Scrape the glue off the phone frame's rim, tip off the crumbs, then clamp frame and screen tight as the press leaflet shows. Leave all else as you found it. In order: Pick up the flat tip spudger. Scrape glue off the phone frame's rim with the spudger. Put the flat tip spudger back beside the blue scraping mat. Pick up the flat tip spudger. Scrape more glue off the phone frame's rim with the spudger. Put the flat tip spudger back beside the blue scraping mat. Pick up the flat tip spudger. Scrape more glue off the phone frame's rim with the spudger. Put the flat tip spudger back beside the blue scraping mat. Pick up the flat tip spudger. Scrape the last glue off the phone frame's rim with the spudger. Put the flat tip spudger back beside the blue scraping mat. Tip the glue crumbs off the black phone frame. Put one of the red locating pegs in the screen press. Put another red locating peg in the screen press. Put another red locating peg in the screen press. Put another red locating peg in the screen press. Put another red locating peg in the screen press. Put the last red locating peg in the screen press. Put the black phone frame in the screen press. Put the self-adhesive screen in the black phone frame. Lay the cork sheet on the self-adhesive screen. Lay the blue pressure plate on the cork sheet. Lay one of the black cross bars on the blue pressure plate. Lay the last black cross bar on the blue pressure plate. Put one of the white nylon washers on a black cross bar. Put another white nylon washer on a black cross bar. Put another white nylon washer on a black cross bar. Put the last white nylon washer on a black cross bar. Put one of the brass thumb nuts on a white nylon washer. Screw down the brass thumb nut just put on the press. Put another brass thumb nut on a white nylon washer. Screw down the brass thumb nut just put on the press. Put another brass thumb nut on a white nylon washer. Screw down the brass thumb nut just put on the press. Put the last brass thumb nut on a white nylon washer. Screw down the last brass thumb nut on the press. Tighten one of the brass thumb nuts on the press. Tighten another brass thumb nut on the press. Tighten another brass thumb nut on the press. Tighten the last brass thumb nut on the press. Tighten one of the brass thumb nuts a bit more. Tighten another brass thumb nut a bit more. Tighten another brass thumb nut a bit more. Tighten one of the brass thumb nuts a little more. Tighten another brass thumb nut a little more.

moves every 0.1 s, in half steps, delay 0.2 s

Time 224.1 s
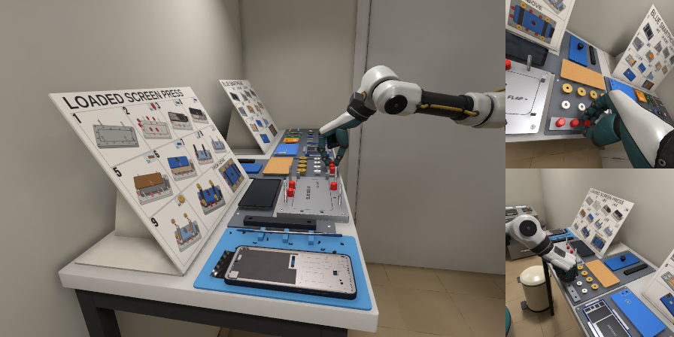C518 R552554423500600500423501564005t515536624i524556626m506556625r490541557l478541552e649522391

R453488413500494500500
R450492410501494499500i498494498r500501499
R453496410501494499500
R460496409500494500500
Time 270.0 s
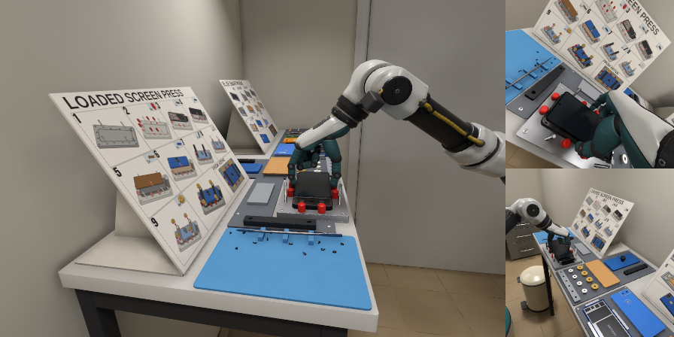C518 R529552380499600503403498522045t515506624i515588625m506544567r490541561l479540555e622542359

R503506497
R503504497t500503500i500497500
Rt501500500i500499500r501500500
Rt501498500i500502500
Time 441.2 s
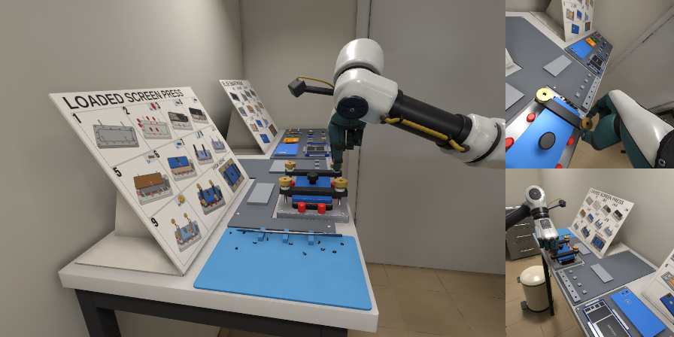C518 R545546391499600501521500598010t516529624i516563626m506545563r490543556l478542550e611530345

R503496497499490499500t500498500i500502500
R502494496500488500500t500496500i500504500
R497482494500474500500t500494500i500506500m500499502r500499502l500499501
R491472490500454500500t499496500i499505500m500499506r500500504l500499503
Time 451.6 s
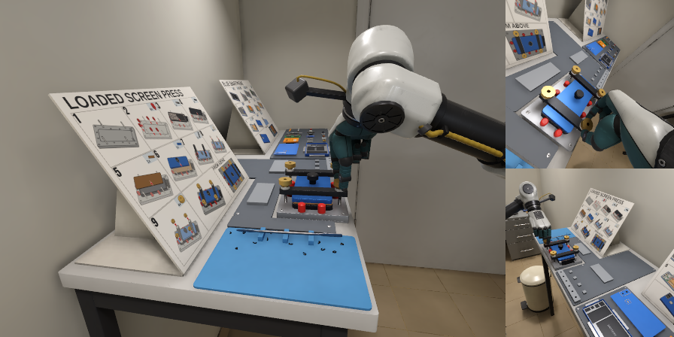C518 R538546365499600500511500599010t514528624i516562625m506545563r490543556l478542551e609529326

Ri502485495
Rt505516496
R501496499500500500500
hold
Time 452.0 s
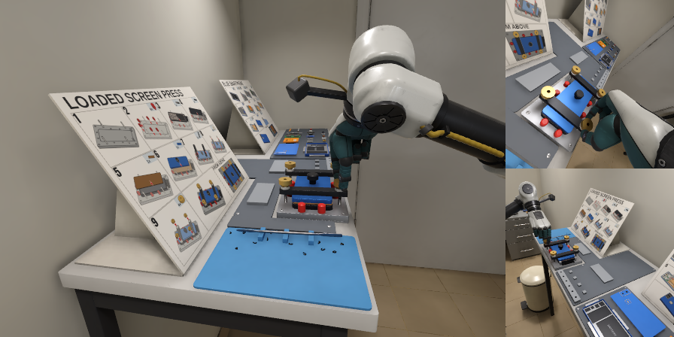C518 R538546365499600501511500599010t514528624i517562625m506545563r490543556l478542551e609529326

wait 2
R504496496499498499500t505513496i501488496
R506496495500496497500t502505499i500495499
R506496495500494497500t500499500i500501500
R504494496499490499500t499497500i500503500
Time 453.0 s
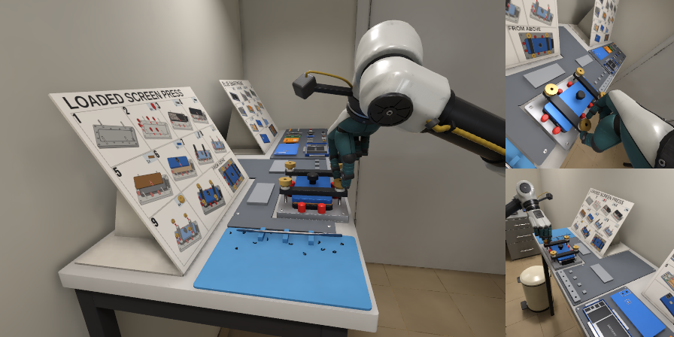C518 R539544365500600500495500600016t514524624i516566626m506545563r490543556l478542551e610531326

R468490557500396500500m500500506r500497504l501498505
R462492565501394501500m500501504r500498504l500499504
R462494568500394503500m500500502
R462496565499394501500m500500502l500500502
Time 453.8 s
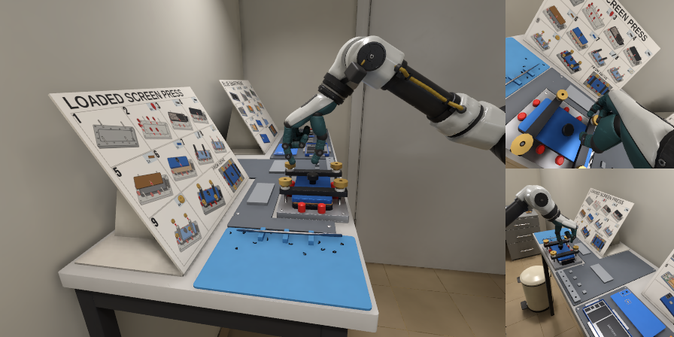C518 R524542389501600500401501511019t515523624i515571626m506543574r490540565l478539559e616529360

R488508522499436501500r500500501
R494512514499450501500
R498518507499466501500
R501514501501482501500
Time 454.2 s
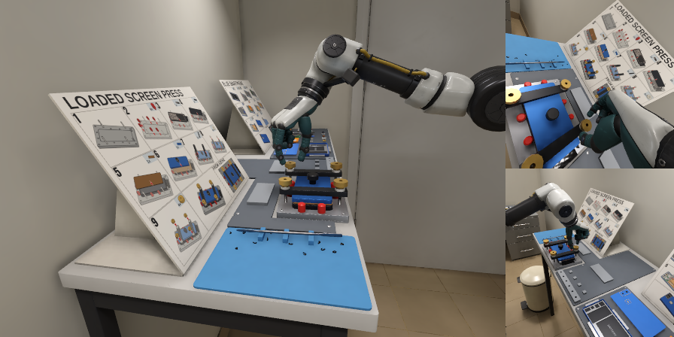C518 R520543396501600500408500461019t515523624i515571626m506543574r490540566l478539559e610513369

R503502497501492501500
hold
hold
hold
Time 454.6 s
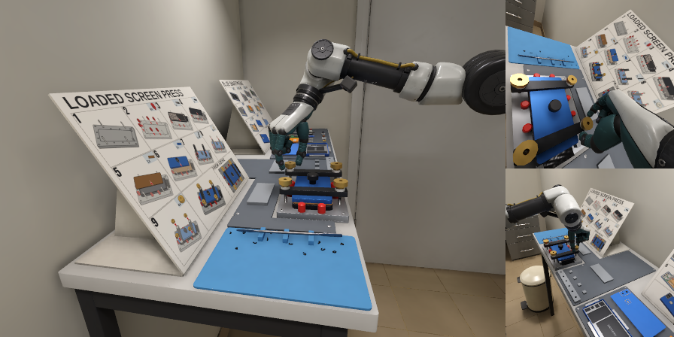C518 R520546397500600500413500450019t515523624i515571626m506543574r490540566l478539559e606506370

hold
R503496497500502500500t500504500i499495500
R503496497500504500500
R503496497500506500500t500504501i500494500
R503496497500508500500t500504501i500495500
R504496499500518500500t500504500
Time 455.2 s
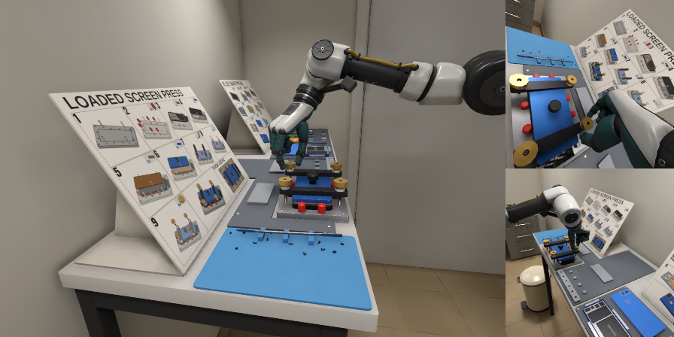C518 R520546397500600500413500451015t515526624i515568626m506543574r490540566l478539559e607506370

R504496499500534500500t501504498i501494498
R504496499500560500500t501511497i502487496m500500497r500501498l501500498
R503496497501580499500t502513496i503484495r500500497
R504496496500594500500t502516495i503481494m500500497r500500497l501500497
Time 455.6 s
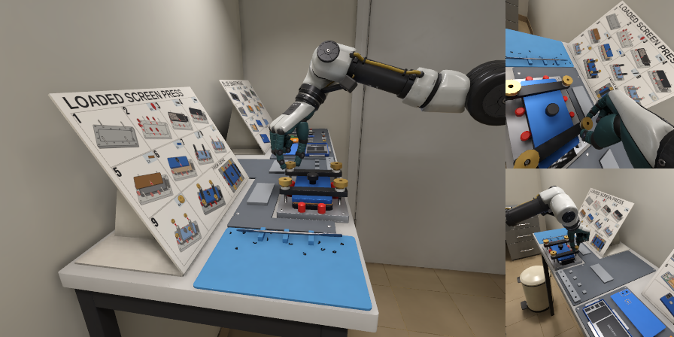C518 R519546397500600500407500464011t515528625i515565626m506543574r490540566l478539559e609512369

R504496496500602500500t502517495i503480493m500500497r500500497
R503496497500606500500m500500497r500500497l500500498
R503496497501608499500t502516495i502481493m500500497r500500497l500500498
R503496497501608499500t502515495m500500497r500500497l500500498
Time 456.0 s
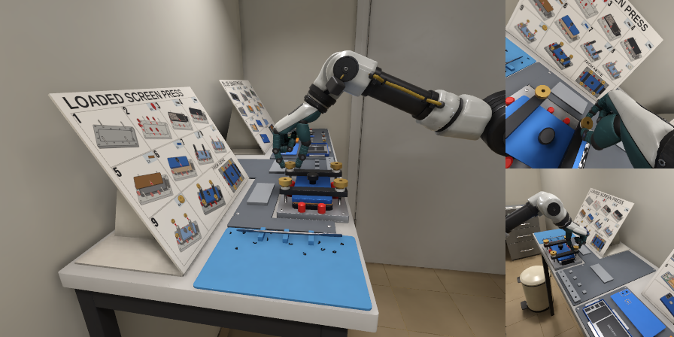C518 R520546397500600499404500528009t515530624i516564626m506543571r490540563l479539556e613524362

R503496497501608499500
R503494497501590499500i503482494m500500497r500501497l500501498
R503494497501568499500t501517495i503482494m500500497l500501498
R503494497501554499500t502519494i503481493
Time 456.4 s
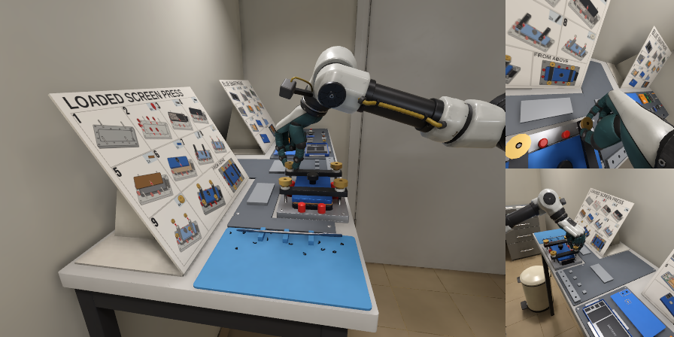C518 R520547397500600499450500587009t515529624i515563625m506543567r490540559l479540554e605520350

R503494497500550500500m500501498r499501499l500501498
R503494497500542500500
R504494496500522500500
Rt503518494r500502499l500501500
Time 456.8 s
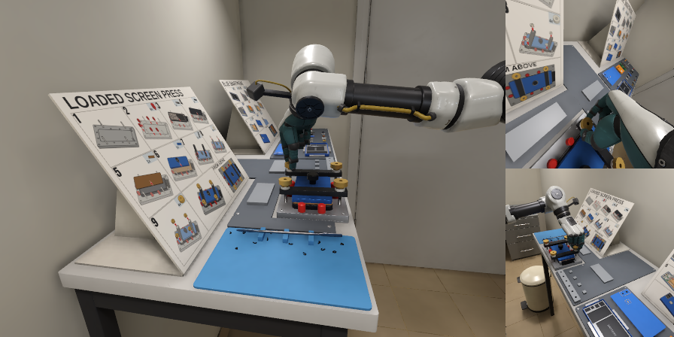C518 R519547397500600500492500600009t515529624i515563625m507544564r490541557l478541552e598507346

hold
hold
hold
hold
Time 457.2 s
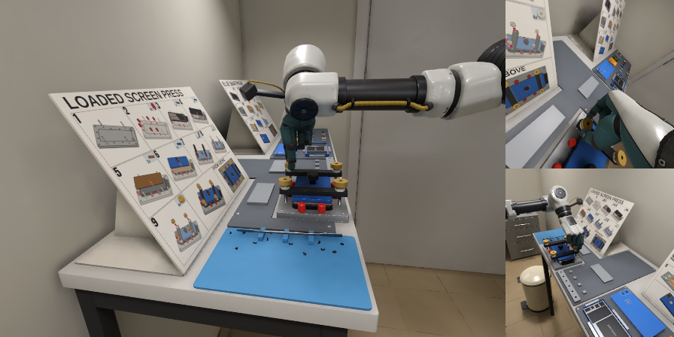C518 R520547397500600500502500600009t515529624i515563625m507544563r490543556l478542551e596502345

hold
R507492496
hold
hold
R504494496500498500500t501516495i503483494
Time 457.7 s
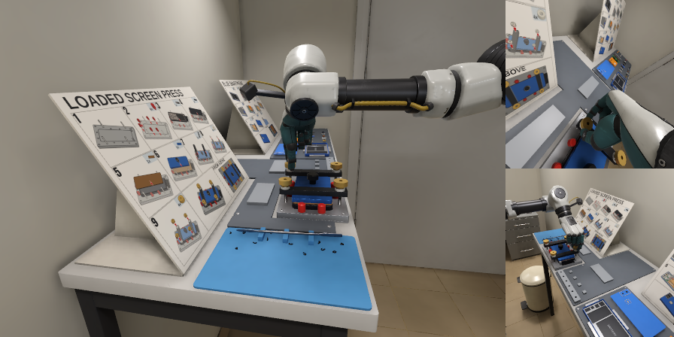C518 R520546397500600500502500600009t515530624i515564625m507544563r490543556l478542551e596502345

R504494496500496500500t500507498i501493498
R506492497500494500500t500499500i500501500
R506492497500490500500t500497500i500502500
R509482498500476500500t500495500i500504500
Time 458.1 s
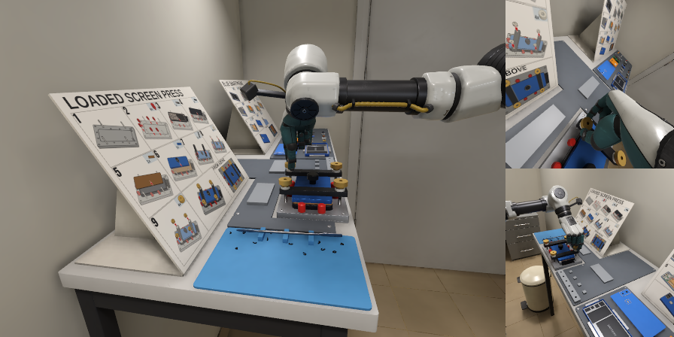C518 R520546397500600500500500600010t516530624i515564625m507544563r490543556l478542551e596503345

R513472496500460500500
R517474495501444501500
R521482494500434500500i500501500m500499504r500498503l501498502
R526488493500426500500t500499500i500501500m500500506r500497504l500499503
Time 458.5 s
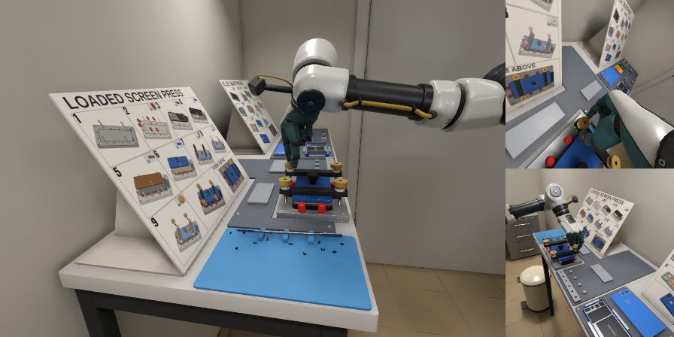C518 R521544397500600500483500599016t516525624i515569625m507544563r490543556l478542551e600512346

R533490491500416500500m500500507r500498507l501498505
R542494489500406500500m500500506l500499503
R547494489500402500500m500500505r500499503
R549494488500400500500m500499503r500500502l500500502
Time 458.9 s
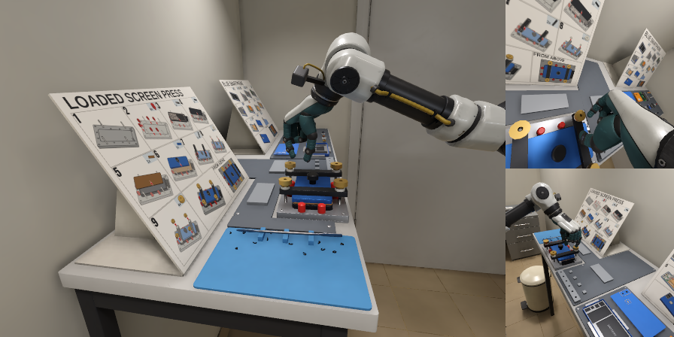C518 R526541396500600500436500577018t515524624i515570625m507544569r490540560l478540554e611526353

R547496486499398501500m500500502r500500502
R547496486497398500500r500500502
R549496488499398499500r500500502l500500502
R546498488499400499500
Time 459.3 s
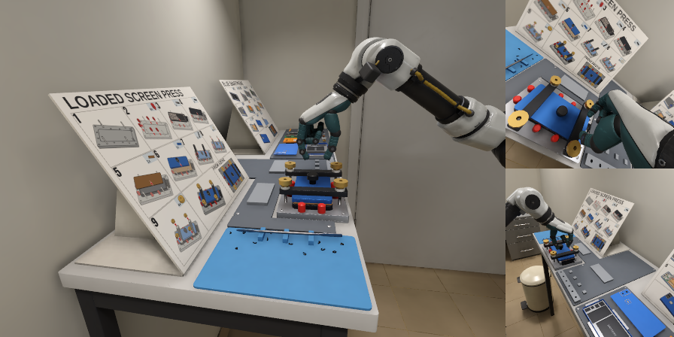C518 R535541393500600501401500515018t515524624i515570625m507543573r490540564l478540557e626532370

R534504490497406500500
R521510494497420500500l501499501
R511516498497444500500
R506518497497468500500
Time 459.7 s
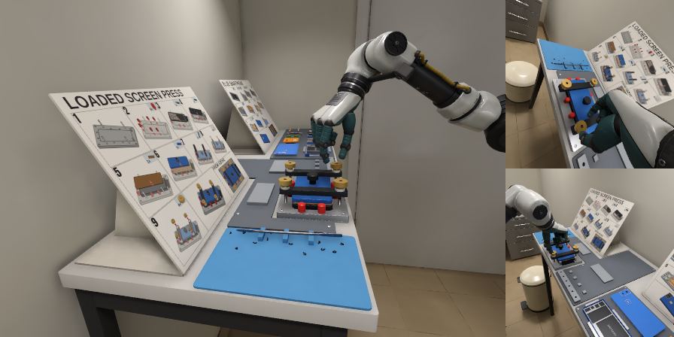C518 R544542391500600501416501446018t515524624i515570625m507543574r490540566l478540559e632526383

R503510497500486500500
R503500497500496500500
hold
R503496500
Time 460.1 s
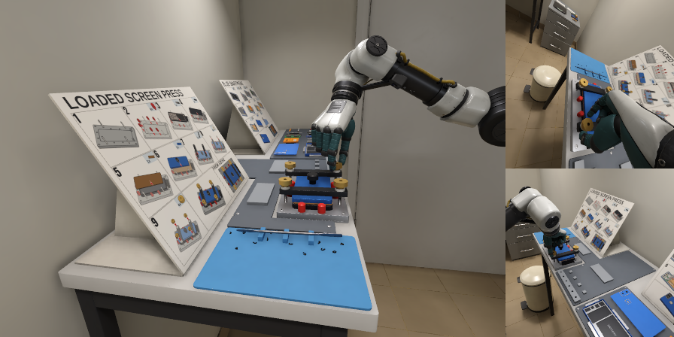C518 R545546391500600500434500425018t515524624i515570625m507543574r490540566l479539560e628523382

Ri500499500
R501496499500502500500t500503501i500495500
R501496499500504500500
R503496497500504500500t500504500i500495500
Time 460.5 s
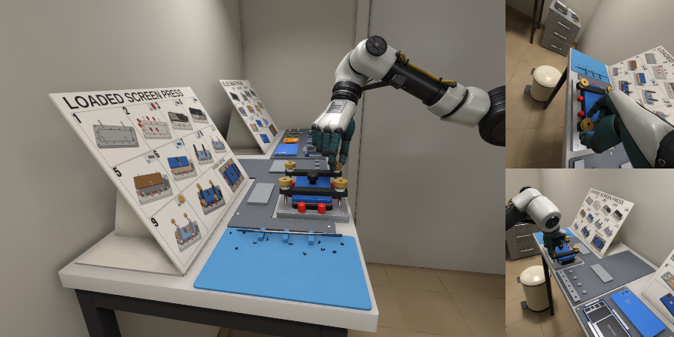C518 R545546391500600500434500425018t515524624i515570625m507543574r490540566l479539560e628523382

R503496497500506500500t499505500i500495500
R503496497501514501500t500504499i501496499
R501496499501526501500t501513497i502487496m500500498r500500497l500501498
R503496500501552499500t502520493i503480492m500500497l501500497
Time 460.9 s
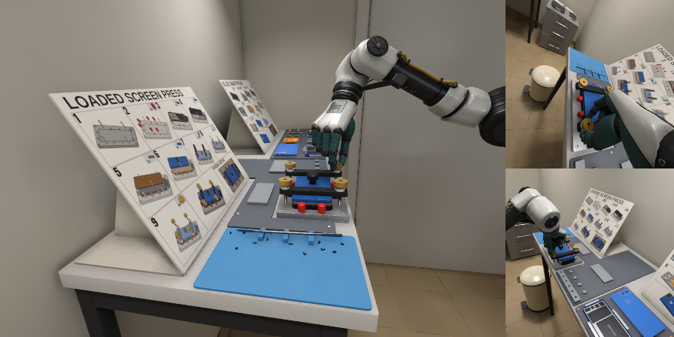C518 R545546391500600499432500427011t515528624i515566626m507543574r490540566l479539560e629524383

R503496500500582500500m500500497r500500497l501500497
R501496499500602500500t503520493i503479492m500500497r500500497l501500497
R501496499500610500500t504520493i504478492m500500497r500500497
R501496499500612500500t504521492i504477491m500500497r500500497l500500498
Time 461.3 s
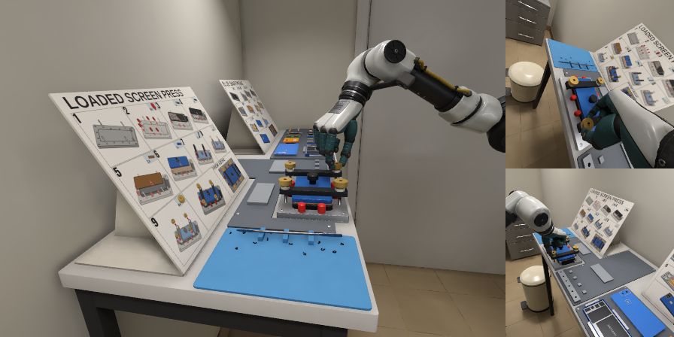C518 R545546391500600500410500456008t514531624i515564625m507544571r490540564l479539557e636529384

R503496500501610501500t505520493i504478492m500500497r500500497l500500498
R504496502503612500500m500500497l500500498
R504496502501612499500t507520493m500500497r500501497l500501498
R506494500501600499500
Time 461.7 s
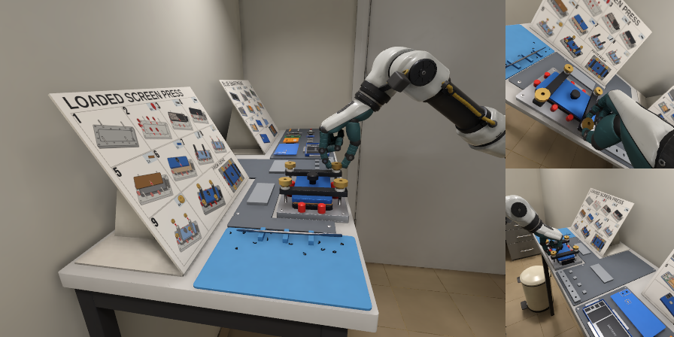C518 R545546390499600499405500532008t512531623i516564625m507544568r490540560l479539554e636539370

R506494500503572497500t510520493m500501497l500501499
R506494500503550497500
R504494499500498500500t512520493r499501499l500501499
hold
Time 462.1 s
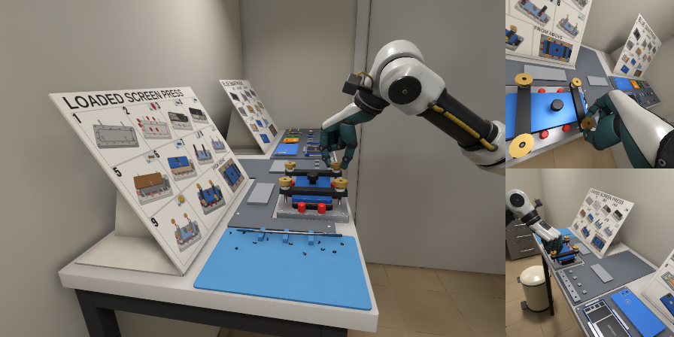C518 R545546391499600499446500584007t510532623i519564625m507544564r490541557l479540552e624540353

hold
R506496500t502517494r500502499
hold
hold
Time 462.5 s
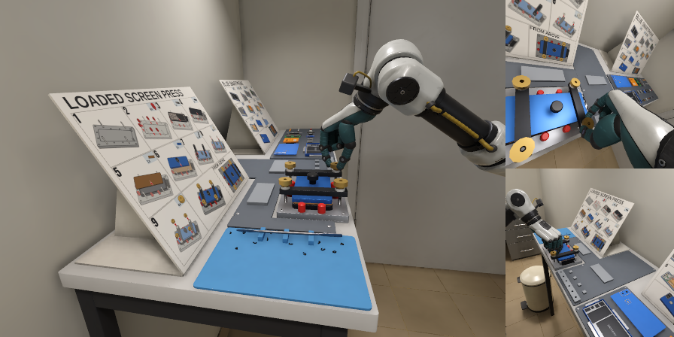C518 R544546390499600499446500584006t519533623i518564625m507545563r490541557l478541551e624540353

hold
R503496497500500500500
hold
hold
hold
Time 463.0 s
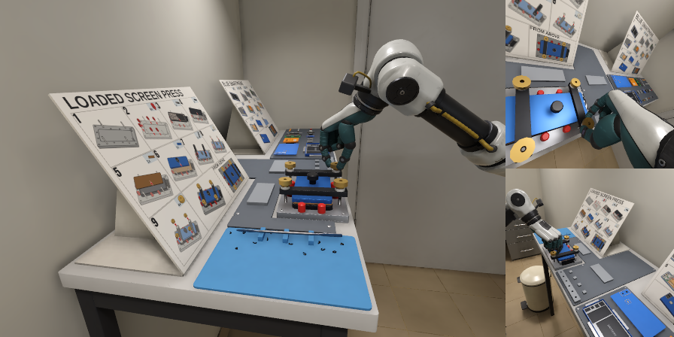C518 R544546390499600499446500584006t518534623i518564625m507545563r490543556l478541551e624540353

R506496500501496499500t502511496i501485495
R507496502501492499500t501503499i500496499
R507496502500492500500t500498500i500501500
R504494499500488500500t499497500i500503500
R496482496501474499500t499496500i500503500
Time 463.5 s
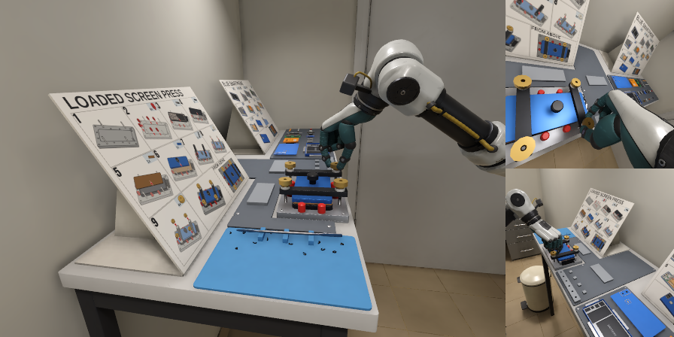C518 R544546390499600499444500583007t519533623i518565625m507545563r490543556l478541551e625541353

R485470489503454497500
R464470476501428499500t500496500m500500501r500499501l500500501
R444482459501408499500t499496501i499500500m500499505r500498504l500500503
R428490452501398499500t498496501i498501500m500498507r500499503l500499503
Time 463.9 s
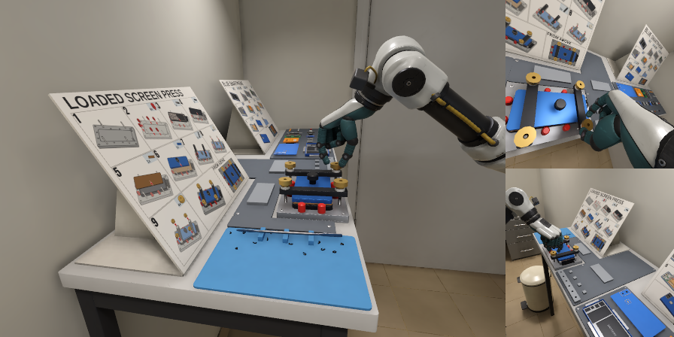C518 R543543390500600500430500571012t518529623i518569626m507545563r490543556l478541551e625540356

R422494447500394500500t498496501i498501500m500499507r500499506l501498505
R424494447499398501500i498501500m499500506r500499505l500499503
R430496450497406503500r500500504l500500503
R442498458497416503500t499499500r500500502l500500502
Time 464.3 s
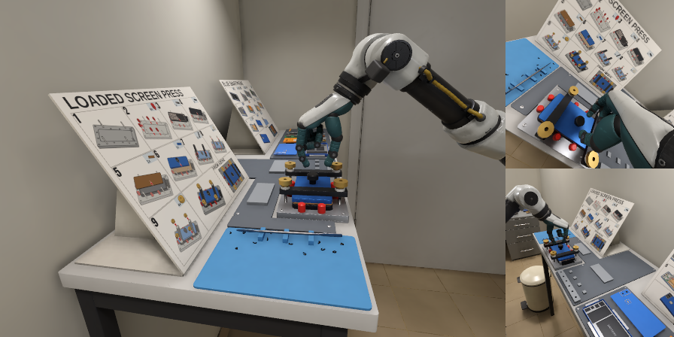C518 R529542381502600501400502509016t516525624i516570626m507543570r490541560l478540555e618532359

R457504468499430501500m500500502r500500502
R470508476500440503500
R479512484500452503500l501500501
R491518490499466501500
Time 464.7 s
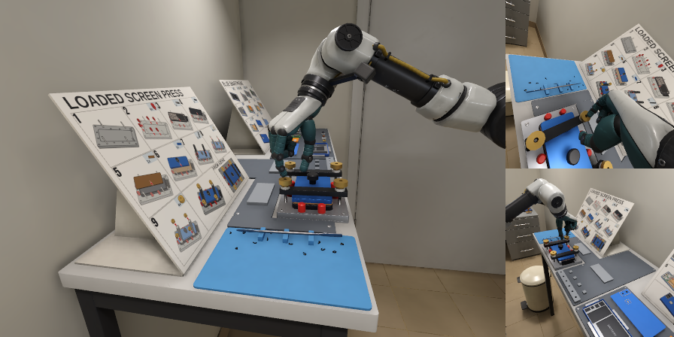C518 R517542373501600501413501451019t515523624i515570626m506543573r490541565l478540558e606517358

R497516494500480500500
Rl500499501
hold
R506496497
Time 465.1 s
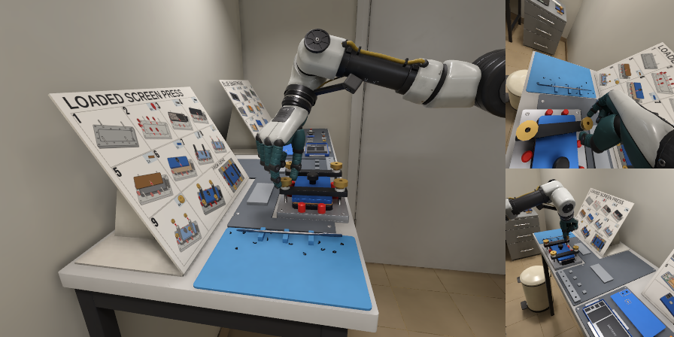C518 R513546370501600500429501430019t515523624i515570626m506543574r490541566l479540559e600505357

hold
hold
R503496497500502500500t500504500i500494500
R503496497500504500500
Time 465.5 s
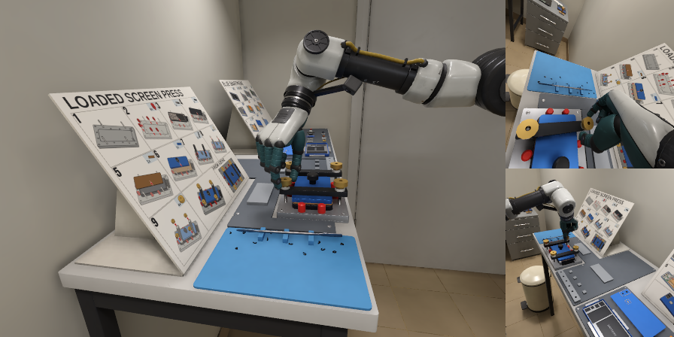C518 R514547370501600500429501429019t515523624i515570626m506543574r490541566l478539560e600505357

R503496497500506500500t500504500i500494500
R503494497501508501500t500504500i500498499
R504496499501518501500
R504496499500534500500t500501500
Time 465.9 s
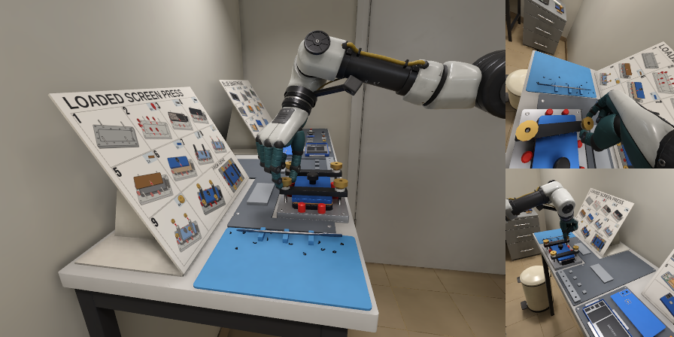C518 R513547370501600500428501431013t515527624i515566626m506543574r490541566l478539560e601506357

R503496497500558500500t501508498i502487497m500500499r500500499l500501499
R503496497500580500500t502519494i503476493m500500497r500500497l501500497
R504496499501594501500t503526490i505470488l501501497
R503496500501596501500t504527489i505470487m500500497r500500497
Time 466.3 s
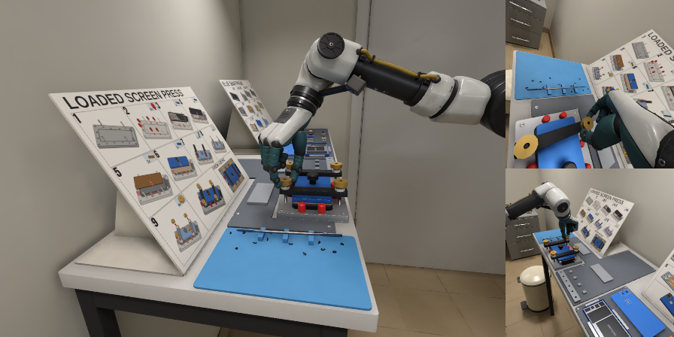C518 R513547370501600500413501451011t515529624i516566625m506543574r490541565l478539560e605516355

R503496500500598500500t505524491i505473489m500500497r500500497l501501498
R503496500500598500500t505522492i505475490m500500497l500500498
R503496500501598499500t505517495i503479493m500500497r500500497l500500498
R503496497501598499500i499479492m500500497l500500498
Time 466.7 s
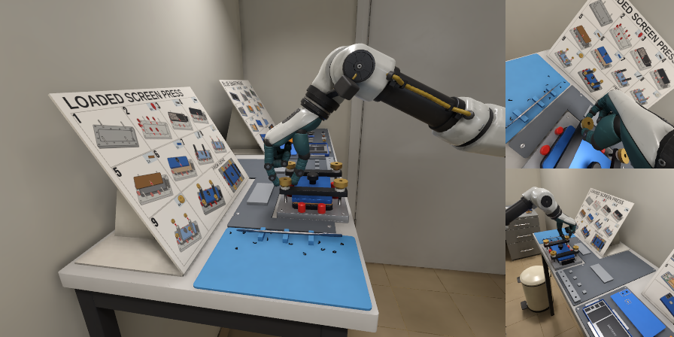C518 R513547370500600500401500517007t513531623i516564625m506543570r490541562l479540556e609527346

R502496496501598499500t507519494i495478491m500500497r500501497l500501498
R504496499501596499500t508515495i499482493m500500497l500501498
R506496497503580500500t508515495i500484494m500500497r500501498l500501498
R506496497503566500500t508513496i500486495m500501498
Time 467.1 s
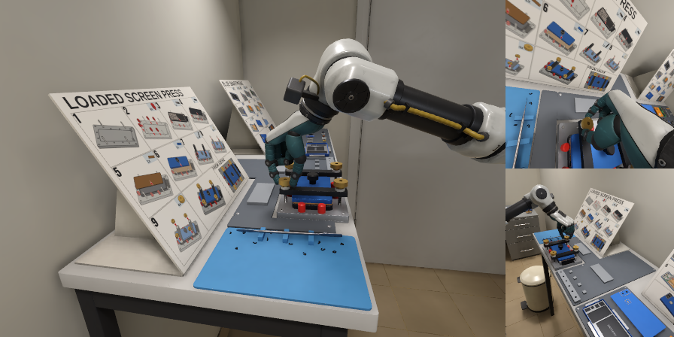C518 R513547370500600499436500577008t512530624i518563625m506543566r490541559l479540553e604522335

R504496499501556499500m500501498r499501499l500501499
R503496497499548499500m500501499
R503496497500528500500t506515495i502485495r499501499
Rt506516495i502484495r500501499
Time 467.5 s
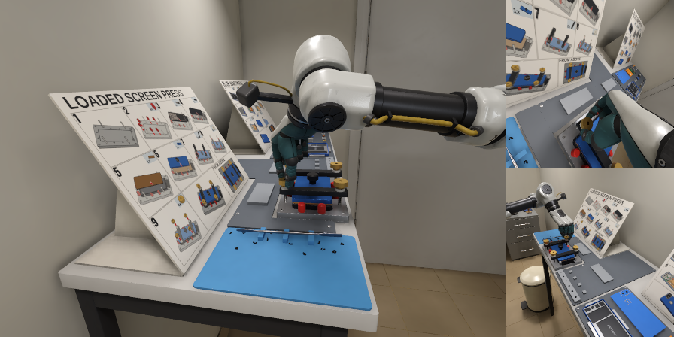C518 R513547371500600501481499598009t515529624i516563625m506544563r490542557l478541551e597510331

Rt506517495i502483494
Rt506518495i502482494
hold
Ri502483494
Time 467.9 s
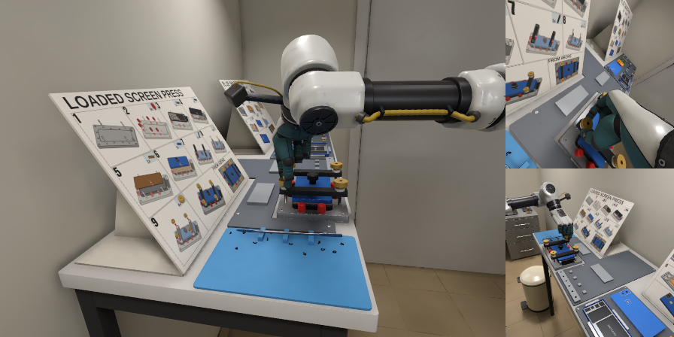C518 R513547370500600501494499600009t515529624i516563625m506545563r490543556l478542551e595503331

hold
Rt506516495i502484495
hold
hold
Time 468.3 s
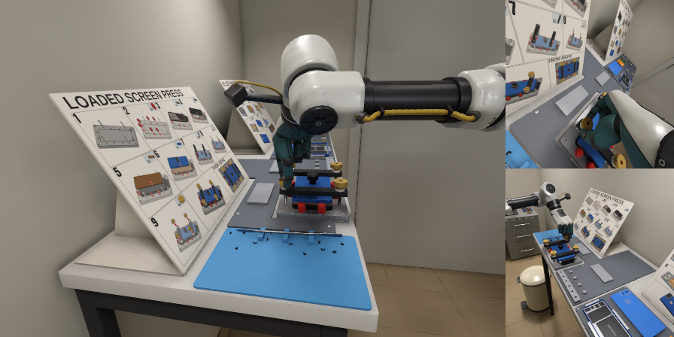C518 R513547370500600501493499600009t515530624i515563625m506545563r490543556l478542551e595503331

Rt505515495i502485495
Rt504513496i502487496
R501498499500498500500t502506499i501494499
R501496499500496500500t500499500i500501500
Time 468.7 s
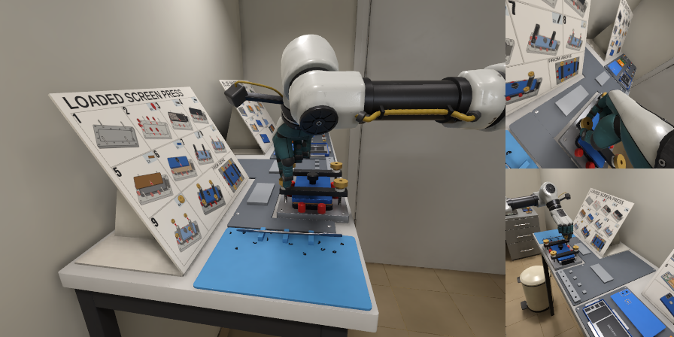C518 R513547370500600501493499600009t517530624i515563625m506545563r490543556l478542551e595503331

R504496499500494500500t500497500i500502500
R504498499500492500500t500496500i500504500
R506488497500480500500t500495500i500506500m500500502r500499502l500499501
R510474496500466500500t499497500i500505500m500499507r500498506l501498505
